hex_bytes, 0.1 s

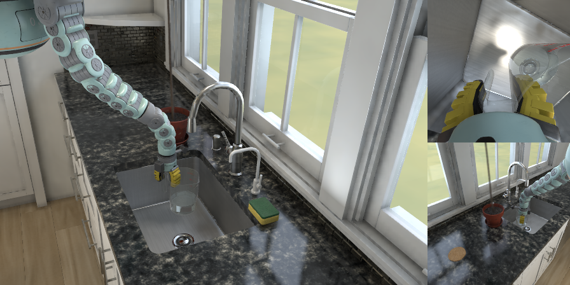R -145 875 1278, -1 100 2, 84 2 -54, 48. Camera 1074, 2 48 88, 100 -4 0

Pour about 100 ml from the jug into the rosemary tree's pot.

7FF7FD791800800800910
